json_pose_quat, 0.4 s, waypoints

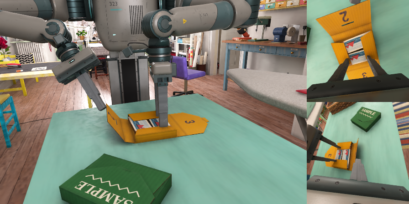R 575 -133 72, 44 43 -79, 4 -89 -46, 0. L 613 40 32, 3 1 -100, -99 10 -3, 73. Base. Camera 1181 -85 280, -93 17 -33, 19 98 -4
{"right": {"position": [0.575, -0.133, 0.072], "rotation": [0.236, -0.945, 0.035, -0.222], "gripper": 0.000}, "left": {"position": [0.613, 0.040, 0.032], "rotation": [0.013, -0.672, 0.741, -0.007], "gripper": 0.073}, "base": [0.000, 0.000, 0.000]}

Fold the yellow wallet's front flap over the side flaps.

{"right": {"position": [0.564, -0.095, 0.060], "rotation": [0.234, -0.945, 0.035, -0.225], "gripper": 0.042}, "left": {"position": [0.614, 0.040, 0.027], "rotation": [0.014, -0.673, 0.740, -0.011]}}
